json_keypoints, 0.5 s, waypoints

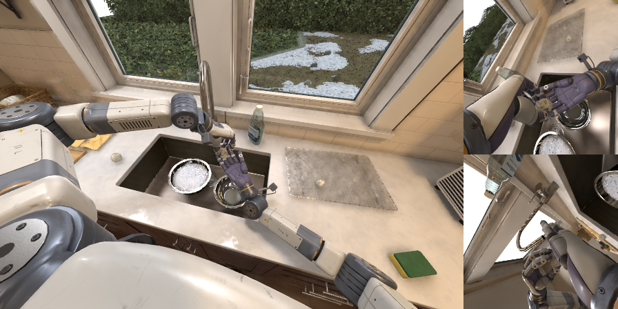R 500 169 1128, 30 36 88, 56 68 -47, 29, tips 56 104 74, 27 143 97, 4 153 102, -18 144 98, -40 121 88. L 480 205 1123, -1 1 -100, -78 62 1, 22, tips 15 -27 125, 21 -63 126, 4 -64 126, -13 -57 122, -28 -59 109. Base. Head 22 48. Camera 124 29 1548, 62 25 -74, 38 -93 0
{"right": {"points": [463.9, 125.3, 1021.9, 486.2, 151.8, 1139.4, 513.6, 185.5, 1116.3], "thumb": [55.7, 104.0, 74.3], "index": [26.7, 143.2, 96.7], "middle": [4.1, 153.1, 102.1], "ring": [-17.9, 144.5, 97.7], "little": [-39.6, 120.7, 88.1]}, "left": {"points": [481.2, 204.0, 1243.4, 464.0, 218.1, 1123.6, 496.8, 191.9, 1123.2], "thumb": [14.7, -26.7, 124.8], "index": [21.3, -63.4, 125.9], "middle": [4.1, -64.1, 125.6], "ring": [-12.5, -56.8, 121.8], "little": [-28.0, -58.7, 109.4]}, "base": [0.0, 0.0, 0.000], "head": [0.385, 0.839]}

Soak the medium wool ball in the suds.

{"right": {"points": [463.5, 125.3, 1022.0, 485.6, 151.8, 1139.6, 513.3, 185.8, 1116.3], "thumb": [55.6, 104.2, 74.5], "index": [26.6, 143.3, 96.6], "middle": [3.9, 153.6, 101.7], "ring": [-17.5, 144.8, 97.6], "little": [-40.2, 123.0, 84.8]}, "left": {"points": [483.7, 178.8, 1200.1, 473.5, 187.5, 1080.1, 494.5, 170.1, 1080.2], "thumb": [14.9, -29.8, 124.3], "index": [21.2, -61.4, 125.4], "middle": [4.2, -63.6, 124.9], "little": [-27.9, -58.7, 109.4]}, "base": [0.0, 0.2, 0.000]}
